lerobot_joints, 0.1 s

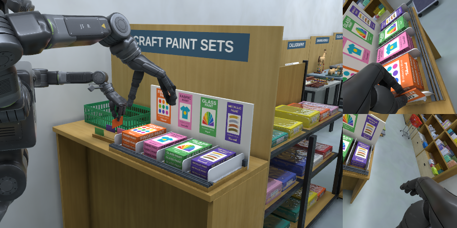R joints 4 122 18 119 106 -61 40, 382 -326 405, 0 0 -100, 100 0 0, 96, tips 15 -12 123, 21 106 124, 4 106 125, -13 107 122, -28 104 102. L joints 47 78 -48 104 92 -58 -27, 437 377 157, 3 10 -99, -70 71 5, 0, tips 15 -38 124, 17 -51 125, 6 -45 63, -10 -42 56, -22 -42 51. Torso joints 380. Base. Camera 109 -1186 613, 35 90 -26, 93 -36 2
{"right_j1.pos": 3.6, "right_j2.pos": 122.1, "right_j3.pos": 18.1, "right_j4.pos": 119.2, "right_j5.pos": 105.8, "right_j6.pos": -61.0, "right_j7.pos": 39.6, "right_grip.pos": 100, "right_thumb_x.pos": 15.0, "right_thumb_y.pos": -12.0, "right_thumb_z.pos": 123.1, "right_index_x.pos": 21.1, "right_index_y.pos": 105.7, "right_index_z.pos": 124.2, "right_middle_x.pos": 4.0, "right_middle_y.pos": 106.3, "right_middle_z.pos": 125.3, "right_ring_x.pos": -12.5, "right_ring_y.pos": 106.7, "right_ring_z.pos": 121.6, "right_little_x.pos": -28.1, "right_little_y.pos": 104.4, "right_little_z.pos": 102.2, "left_j1.pos": 46.9, "left_j2.pos": 77.6, "left_j3.pos": -47.9, "left_j4.pos": 103.5, "left_j5.pos": 91.8, "left_j6.pos": -58.5, "left_j7.pos": -27.1, "left_grip.pos": 0, "left_thumb_x.pos": 15.2, "left_thumb_y.pos": -37.9, "left_thumb_z.pos": 124.1, "left_index_x.pos": 16.9, "left_index_y.pos": -50.8, "left_index_z.pos": 125.4, "left_middle_x.pos": 6.4, "left_middle_y.pos": -44.9, "left_middle_z.pos": 62.6, "left_ring_x.pos": -10.4, "left_ring_y.pos": -42.5, "left_ring_z.pos": 55.7, "left_little_x.pos": -21.9, "left_little_y.pos": -41.7, "left_little_z.pos": 50.5, "t1.pos": 379.9, "forward.pos": 0.0, "left.pos": 0.0, "turn_left.pos": 0.0}

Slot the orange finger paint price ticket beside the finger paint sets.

{"right_j1.pos": 3.6, "right_j2.pos": 122.1, "right_j3.pos": 18.0, "right_j4.pos": 119.3, "right_j5.pos": 105.7, "right_j6.pos": -61.0, "right_j7.pos": 39.6, "right_grip.pos": 100, "right_thumb_x.pos": 14.9, "right_thumb_y.pos": -12.0, "right_thumb_z.pos": 123.1, "right_index_x.pos": 21.1, "right_index_y.pos": 105.6, "right_index_z.pos": 124.3, "right_middle_x.pos": 3.9, "right_middle_y.pos": 106.3, "right_middle_z.pos": 125.3, "right_ring_x.pos": -12.6, "right_ring_y.pos": 106.7, "right_ring_z.pos": 121.6, "right_little_x.pos": -28.2, "right_little_y.pos": 104.3, "right_little_z.pos": 102.2, "left_j1.pos": 49.6, "left_j2.pos": 78.9, "left_j3.pos": -47.0, "left_j4.pos": 116.0, "left_j5.pos": 77.2, "left_j6.pos": -59.5, "left_j7.pos": 0.6, "left_grip.pos": 0, "left_thumb_x.pos": 17.0, "left_thumb_y.pos": -48.8, "left_thumb_z.pos": 120.7, "left_index_x.pos": 18.7, "left_index_y.pos": -39.1, "left_index_z.pos": 120.6, "left_middle_x.pos": 6.4, "left_middle_y.pos": -45.0, "left_middle_z.pos": 62.6, "left_ring_x.pos": -10.6, "left_ring_y.pos": -42.7, "left_ring_z.pos": 55.4, "left_little_x.pos": -21.2, "left_little_y.pos": -40.8, "left_little_z.pos": 51.1, "t1.pos": 379.9, "forward.pos": 0.0, "left.pos": 0.0, "turn_left.pos": 0.0}
